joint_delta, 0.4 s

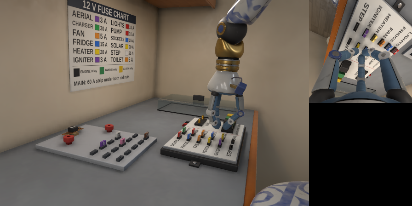R joints 30 11 5 124 -1 45 -39, 381 -157 71, 0 0 -100, 97 26 0, 9, tips 0 -13 145, 9 8 144, -8 8 144. Torso joints 503. Base. Camera 145 435 254, 61 -76 -21, -77 -63 5

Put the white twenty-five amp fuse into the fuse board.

R417551531401483550613508t500497501i505501502m494500502 B500500500
